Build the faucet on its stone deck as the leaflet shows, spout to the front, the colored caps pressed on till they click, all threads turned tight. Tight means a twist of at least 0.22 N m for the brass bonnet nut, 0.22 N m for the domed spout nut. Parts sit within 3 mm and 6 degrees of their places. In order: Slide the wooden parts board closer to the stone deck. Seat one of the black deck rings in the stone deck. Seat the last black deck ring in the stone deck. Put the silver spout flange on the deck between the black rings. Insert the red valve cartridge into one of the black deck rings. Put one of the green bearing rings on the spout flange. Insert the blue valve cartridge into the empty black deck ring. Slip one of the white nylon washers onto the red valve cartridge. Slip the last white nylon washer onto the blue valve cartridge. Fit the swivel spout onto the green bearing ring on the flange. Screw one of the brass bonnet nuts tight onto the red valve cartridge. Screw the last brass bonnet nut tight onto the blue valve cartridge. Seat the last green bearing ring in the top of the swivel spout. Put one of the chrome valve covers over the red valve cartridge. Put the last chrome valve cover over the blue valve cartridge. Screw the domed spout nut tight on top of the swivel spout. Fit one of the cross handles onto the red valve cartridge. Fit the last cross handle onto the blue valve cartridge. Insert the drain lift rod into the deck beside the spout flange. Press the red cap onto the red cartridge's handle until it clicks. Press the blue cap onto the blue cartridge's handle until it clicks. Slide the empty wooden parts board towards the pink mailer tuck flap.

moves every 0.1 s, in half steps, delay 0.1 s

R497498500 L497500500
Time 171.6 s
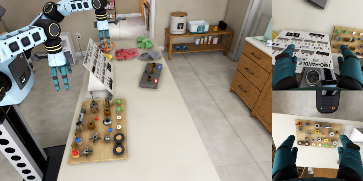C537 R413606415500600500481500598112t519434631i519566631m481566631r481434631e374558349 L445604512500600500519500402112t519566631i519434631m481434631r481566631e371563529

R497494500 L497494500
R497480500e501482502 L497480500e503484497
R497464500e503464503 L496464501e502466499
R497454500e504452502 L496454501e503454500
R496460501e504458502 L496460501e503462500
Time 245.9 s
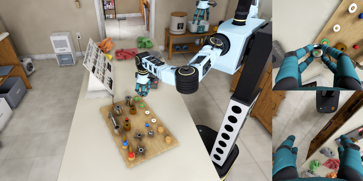C537 R608599584500600500430500429112t519434631i519566631m481566631r481434631e684551589 L501664467500600499451499413019t520517631i519481631m481481631r481519631e542602403

L538466648503496500500
L538466648503496500500e422450612
L538466648503496500500
L537464647500496500500
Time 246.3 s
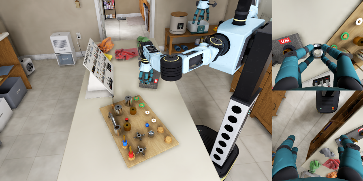C537 R608599584500600500430500429112t519434631i519566631m481566631r481434631e684551589 L506659490500600500453500412019t520517631i519481631m481481631r481519631e528595417

L537464647500494500500
L537464647
L538466648503496500500
L537466647503496500500e486468642
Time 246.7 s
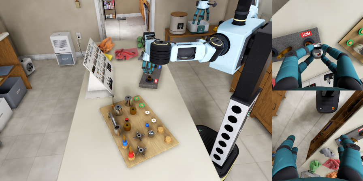C537 R608599584500600500430500429112t519434631i519566631m481566631r481434631e684550589 L511654513500600499455499411019t520517631i519481631m481481631r481519631e519587438

L537468644503496500500e498470640
L535476632503496500500e507478630
L529500606e509496604
L520526574e509508576
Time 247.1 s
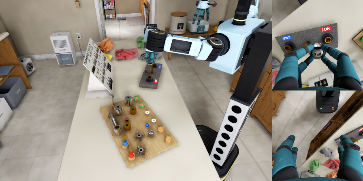C537 R608599584500600500430500429112t519434631i519566631m481566631r481434631e684550589 L516650533500600499457499410019t520517631i519481631m481481631r481519631e517583460

L511536541
L504532517
L501520504
hold
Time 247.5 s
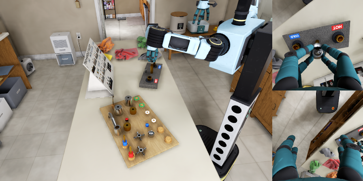C537 R608599585500600500430500429112t519434631i519566631m481566631r481434631e684551589 L519653545500600499458499409019t520517631i519481631m481481631r481519631e518584470

L502506499
hold
hold
hold
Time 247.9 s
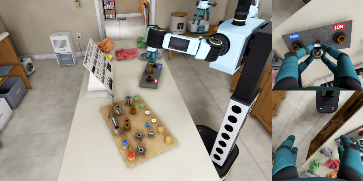C537 R608599584500600500430500429112t519434631i519566631m481566631r481434631e684551589 L519655545500600500458500409019t520517631i519481631m481481631r481519631e518585470

L502498499
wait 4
L500498497
hold
hold
L500506497
L500514497
L500526497
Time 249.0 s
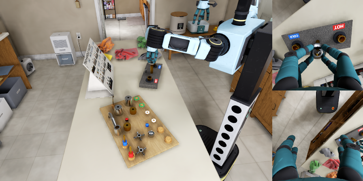C537 R608599584500600500430500429112t519434631i519566631m481566631r481434631e684551589 L519655545500600500458500409019t520517631i519481631m481481631r481519631e518585470

L500532497
L500542497
L500550497
L502554499
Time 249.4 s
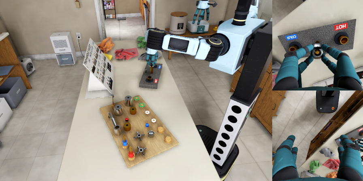C537 R608599584500600500430500429112t519434631i519566631m481566631r481434631e684551589 L519660545500600500458500409019t520517631i519481631m481481631r481519631e518587471

L502558499
L502558499e502520514
L503558497
L502550499
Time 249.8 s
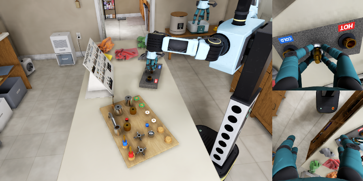C537 R608599584500600500430500429112t519434631i519566631m481566631r481434631e684551589 L519670545500600500458500409019t520517631i519481631m481481631r481519631e518591472

L503542497t499492497
Lt499496498i500508497m500509497r500492497
L500512497t499502499i500500499m500501499r500500499
Lt499506500i500495500m500496500r500505500
